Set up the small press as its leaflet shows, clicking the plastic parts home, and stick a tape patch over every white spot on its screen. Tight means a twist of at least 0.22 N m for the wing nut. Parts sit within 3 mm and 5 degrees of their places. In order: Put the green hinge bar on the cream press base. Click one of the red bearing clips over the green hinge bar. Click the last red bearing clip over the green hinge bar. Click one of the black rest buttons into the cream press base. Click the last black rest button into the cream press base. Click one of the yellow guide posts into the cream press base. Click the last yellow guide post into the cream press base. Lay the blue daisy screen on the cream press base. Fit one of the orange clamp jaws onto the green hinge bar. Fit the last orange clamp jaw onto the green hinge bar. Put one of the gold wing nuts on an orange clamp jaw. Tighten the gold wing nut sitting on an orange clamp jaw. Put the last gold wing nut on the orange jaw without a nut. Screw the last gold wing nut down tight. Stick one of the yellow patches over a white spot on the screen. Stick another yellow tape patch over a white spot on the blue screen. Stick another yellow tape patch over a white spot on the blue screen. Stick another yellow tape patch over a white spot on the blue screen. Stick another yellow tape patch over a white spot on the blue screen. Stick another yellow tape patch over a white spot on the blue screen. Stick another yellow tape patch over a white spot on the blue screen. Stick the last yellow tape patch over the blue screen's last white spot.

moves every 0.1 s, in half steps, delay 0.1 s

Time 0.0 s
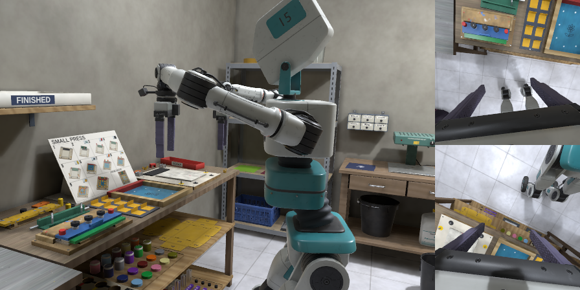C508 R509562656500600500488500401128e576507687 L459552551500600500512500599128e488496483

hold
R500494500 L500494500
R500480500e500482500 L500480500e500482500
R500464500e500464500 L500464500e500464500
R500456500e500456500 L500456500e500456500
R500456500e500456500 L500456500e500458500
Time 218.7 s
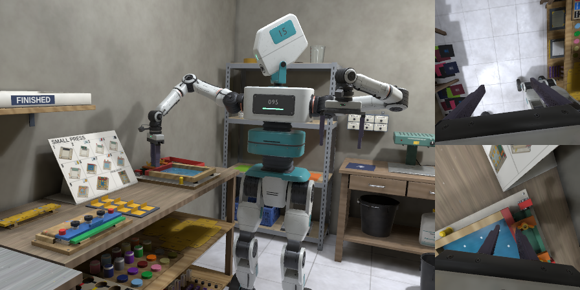C508 R419601725500600500444500583044e461490768 L622548594500600500408500539128e688501624

R464502478498482502500
R464502496500484500500
R468500515500484500500
R473500531500482502500
R483500539500482502500
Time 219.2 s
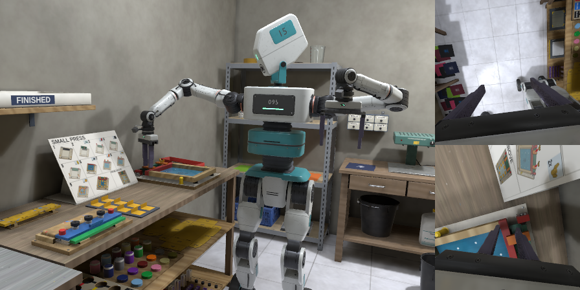C508 R410602724501600499431501573043e459495766 L622548594500600500408500539128e688501624

R503500544500484500500
R519500543500484500500
R530500539502484500500
R535500536502484500500e525480524
R540500521500484500500
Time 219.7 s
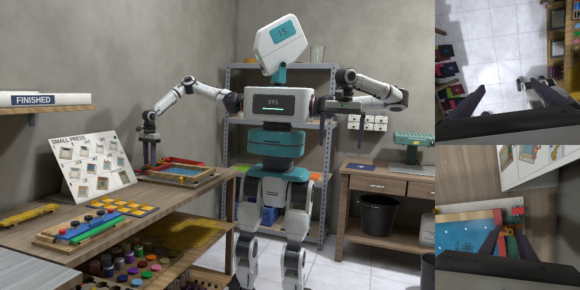C508 R414602735500600500420500560044e464490771 L622548594500600500408500539128e688501624

R541500499500484500500
R538502484500484498500
R532500474500482498500
R514500464500482498500
R494500462500484498500
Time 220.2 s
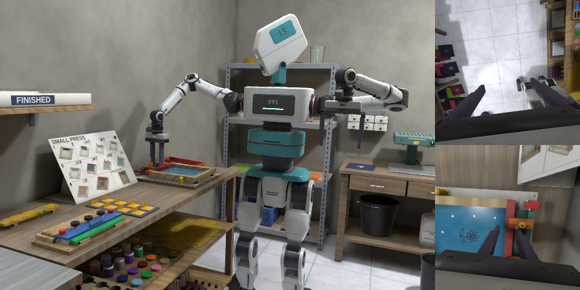C508 R423601733500600500411500546044e466487772 L622548594500600500408500539128e688501624

R484502462500484500500
R480502463498482500500
R470500479498482500500
R464500496500484500500
R461500512500484502500
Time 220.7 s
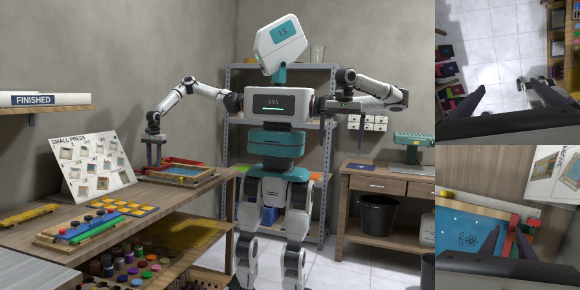C508 R417602725501600500405501532044e461493768 L622548594500600500408500539128e688501624

R465500521500484502500
R480500518500490502500
R494500507
hold
hold
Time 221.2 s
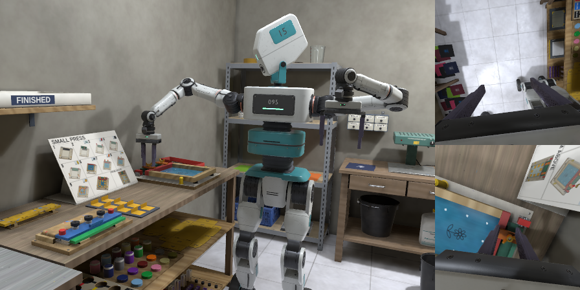C508 R411602728500600499403501523044e460494768 L622548594500600500408500539128e688501624

R501500523500492500500
R505500544500486500500
R509500551502484500500
R513500550502484500500
R524500538500484498500
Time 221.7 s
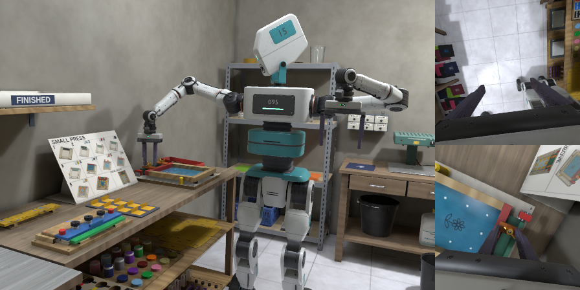C508 R413602736500600500401500512044e464490771 L622548594500600500408500539128e688501624

R534500520500484500500
R540500505500482500500e519488516
R541500493500482498500
R528500475500484498500
R514500464500484500500
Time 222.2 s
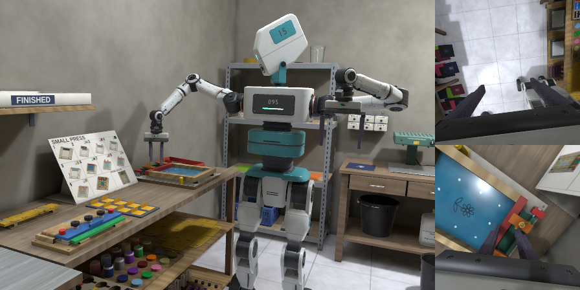C508 R421602739500600500400500497044e468487775 L622548594500600500408500539128e688501624

R505502458500484500500
R501500457500482498500
R485500466498482500500
R468500479498484500500
R459500491500484500500
